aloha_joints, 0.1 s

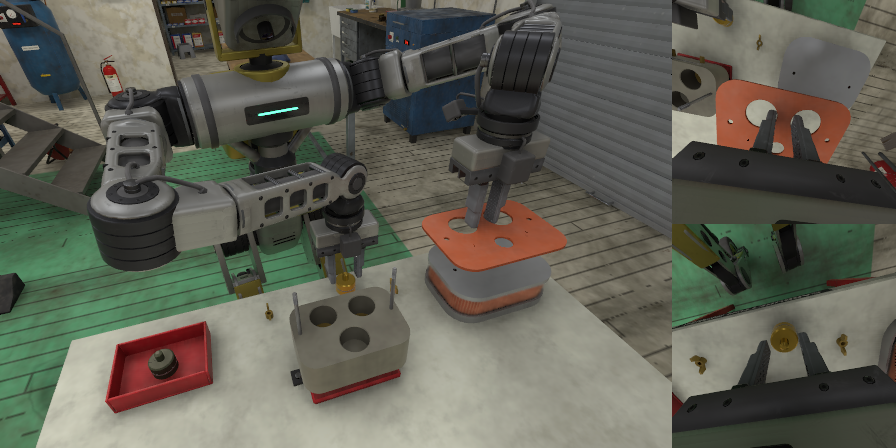R joints 88 7 -100 113 -96 82 -66, 287 40 44, 0 0 -100, 14 99 0, 40. L joints 117 45 -104 101 -70 92 -133, 434 193 216, 0 0 -100, 14 99 0, 22. Torso joints 377. Base. Camera 734 -176 521, -74 33 -59, 43 90 -3
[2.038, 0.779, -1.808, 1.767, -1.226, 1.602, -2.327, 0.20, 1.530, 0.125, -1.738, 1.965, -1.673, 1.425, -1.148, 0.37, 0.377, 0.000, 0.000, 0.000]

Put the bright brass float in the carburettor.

[2.038, 0.779, -1.808, 1.767, -1.226, 1.602, -2.327, 0.00, 1.530, 0.126, -1.738, 1.966, -1.673, 1.425, -1.148, 0.00, 0.378, 0.000, 0.000, 0.000]
